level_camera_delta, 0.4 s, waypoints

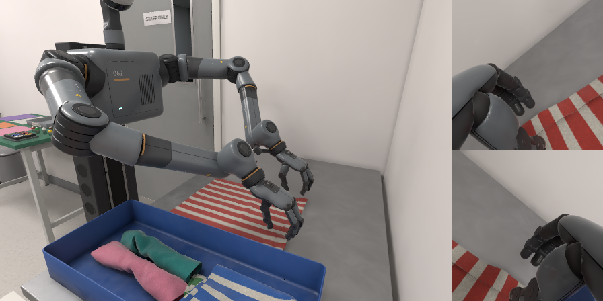R 143 399 551, 9 99 -5, 88 -11 -47, 40, tips 17 18 123, 26 75 124, 6 75 124, -15 75 121. L 236 402 765, 9 99 -5, -87 10 48, 40, tips 17 -19 123, 26 -75 125, 6 -75 125, -15 -75 121. Base. Camera 1260, 0 32 95, 100 0 0

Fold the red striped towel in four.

R470490524501500501510t500495500i500504500m500504500r500504500 L473489516501500501508t500504500i500496500m500497500r500497500 B500500500
